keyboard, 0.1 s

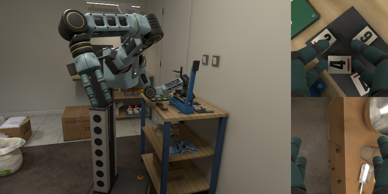R -123 148 490, 37 91 -20, 22 -30 -93, 112, tips 19 -66 131, 19 66 131, -19 66 131, -19 -66 131. L 376 421 1523, 24 82 52, 91 0 -42, 31, tips 19 25 131, 19 -23 130, -19 -27 131, -19 27 131. Base. Camera 468, 1 27 96, 100 -2 0

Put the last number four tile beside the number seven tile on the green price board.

L> a1 r4 w8 e6 z5
